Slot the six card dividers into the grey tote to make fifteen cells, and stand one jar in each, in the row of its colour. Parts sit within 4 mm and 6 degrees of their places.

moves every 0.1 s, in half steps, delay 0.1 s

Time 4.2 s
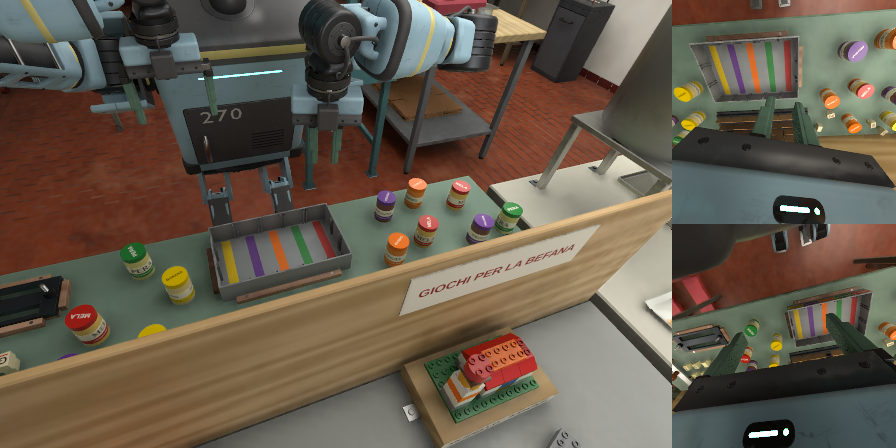C546 R432589398500600500594500535110e364548366 L500601382500600500600500500025e561561424

L500500500500500500500
hold
hold
hold
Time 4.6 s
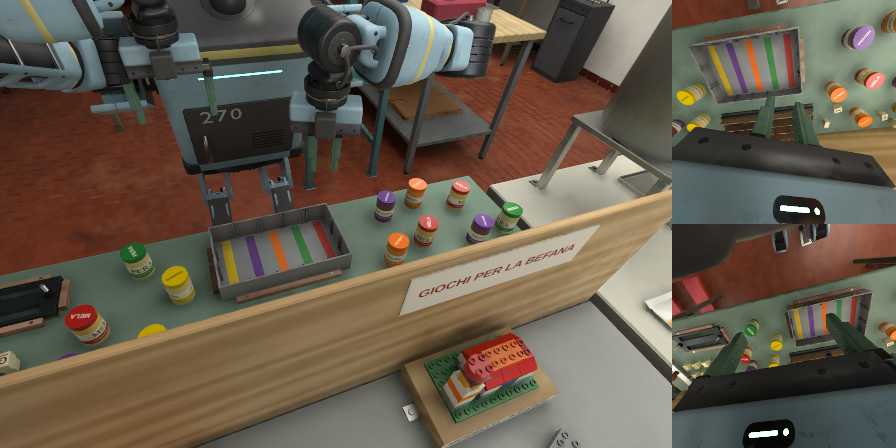C546 R432589399500600500594500535110e364548366 L500601382500600500600500499025e561562424

hold
R499500497500500500460 L499502497
R500502496500500500460 L500504491500502500500
R499506488500502500460 L499510479500506500500
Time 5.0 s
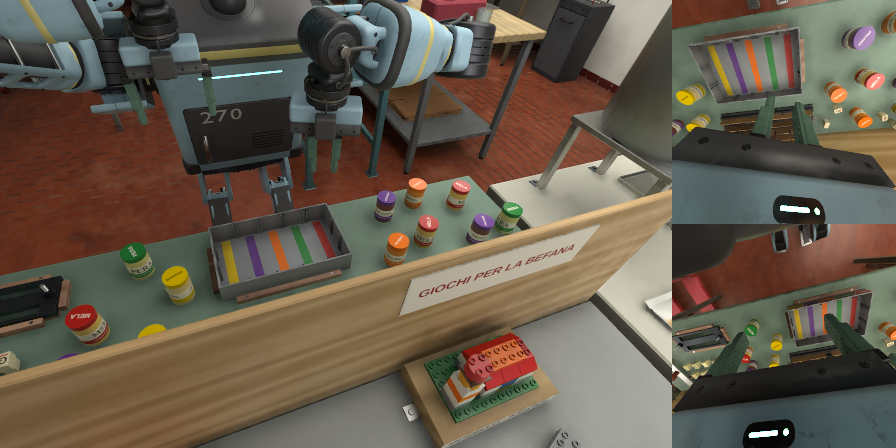C546 R432589398500600500594500535091e364548366 L500601381500600500600500499025e561562423

R497514471500508500460 L498520465500514500500
R495520457500514500460 L496528451500524500500
R496526444500520500463 L494532443500532500500
R497530433500524500500 L496534439498536499500
